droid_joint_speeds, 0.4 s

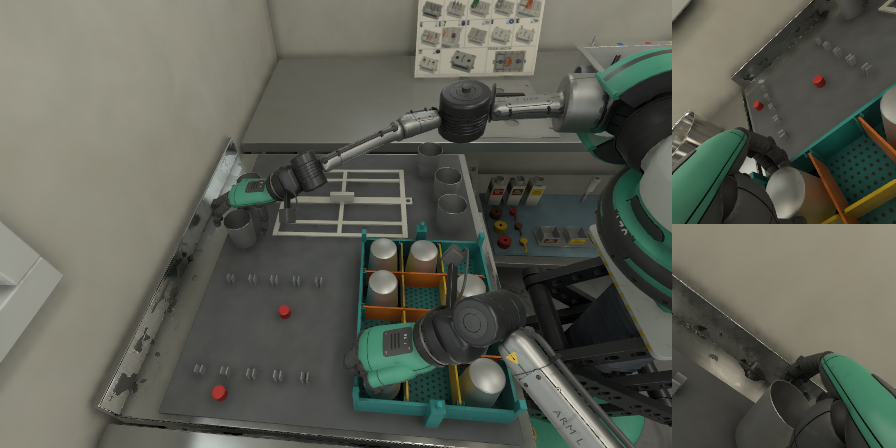R joints 98 11 -94 41 45 -37 56, 828 -91 62, 38 0 -93, 93 1 38, 82, tips 15 -2 124, 24 95 125, 7 95 125, -10 40 66, -21 39 60. L joints 91 66 -76 125 56 -77 59, 515 206 82, 0 3 -100, -100 0 0, 44, tips 15 -16 124, 24 -75 125, 6 -75 126, -10 -43 56, -22 -41 51. Torso joints 177. Base. Camera 533 397 624, 11 -66 -74, -99 -9 -7

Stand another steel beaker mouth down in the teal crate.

[0.00, -0.01, 0.00, -0.02, 0.00, 0.01, -0.01, 0.37, 0.000, 0.032, 0.000, 0.000, -0.029, 0.000, 0.000, -0.029, 0.000, 0.000, 0.000, 0.000, 0.000, 0.000, 0.000, -0.01, 0.00, 0.00, 0.00, -0.01, 0.01, 0.00, 0.67, -0.003, 0.059, 0.012, 0.004, -0.028, 0.005, 0.000, -0.030, 0.008, 0.000, 0.000, 0.000, 0.000, 0.000, 0.000, 0.000, 0.000, 0.000, 0.000]
